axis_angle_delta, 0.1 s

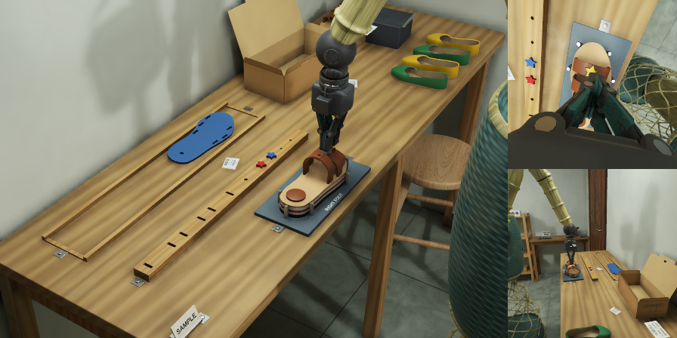R 535 -225 114, 0 0 -100, -99 13 0, 0. Base. Camera 41 1175 1080, 36 -73 -58, -90 -44 0

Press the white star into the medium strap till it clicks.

position: -0.1 -0.1 -1.4; rotation: -0.46 0.89 0.07 0.3; gripper: 0.0
base: 0.0 0.0 0.0
